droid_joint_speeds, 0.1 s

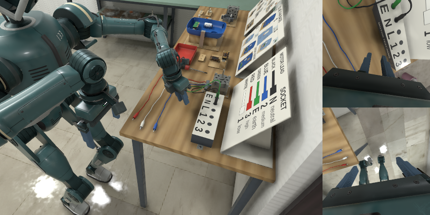R joints 106 37 -86 106 -73 99 -109, 412 -128 242, 0 0 -100, 0 -100 0, 110. L joints 78 44 -78 103 61 -92 119, 527 222 107, 33 15 -93, 85 -47 23, 28. Torso joints 346. Base. Camera 725 -427 730, -29 64 -71, 90 43 1

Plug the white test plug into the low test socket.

[0.00, 0.00, 0.00, 0.00, 0.00, 0.00, 0.00, 0.00, -0.35, 0.19, 0.39, 0.33, 0.60, 0.24, 0.71, 0.74, 0.000, 0.000, 0.000, 0.00]
